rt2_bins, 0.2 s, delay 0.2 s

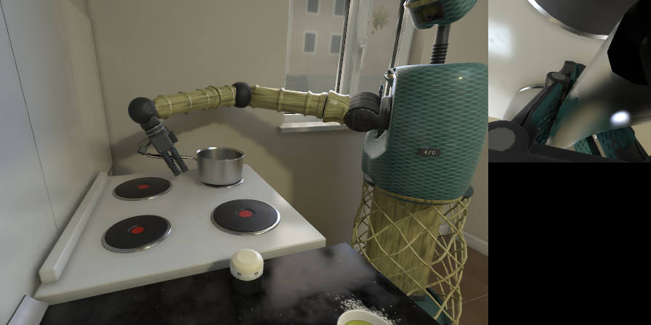R 557 -818 57, -31 32 -90, -71 -71 -1, 3. Camera 1214 -228 361, -85 -43 -31, -46 89 1

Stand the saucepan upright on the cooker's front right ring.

0 127 129 126 124 124 128 158
